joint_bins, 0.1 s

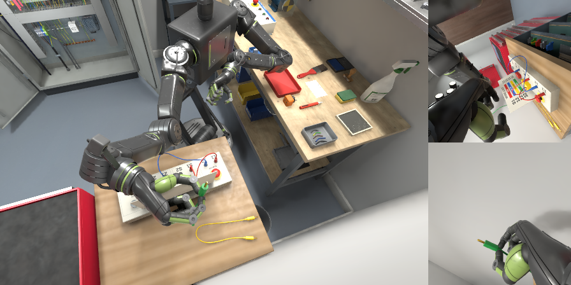R joints 77 53 29 58 59 -92 42, 490 -612 493, 66 75 -11, 75 -66 1, 0, tips 18 37 106, 19 55 108, 7 45 63, -10 42 56, -22 42 51. L joints 64 6 -81 133 21 -55 -29, 266 -209 214, 71 -63 -31, 66 75 1, 15, tips 18 -25 106, 17 -68 108, 6 -43 74, -10 -40 66, -22 -40 59. Torso joints 468. Base. Camera 556 -703 894, -27 42 -87, 81 59 4

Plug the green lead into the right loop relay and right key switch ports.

128 128 128 128 128 128 128 0 128 128 128 128 128 128 128 128 128 128 128 128 128 128 128 128 128 128 128 128 128 128 40 128 128 128 128 128 128 128 128 128 128 128 128 128 128 128 128 128 128 128
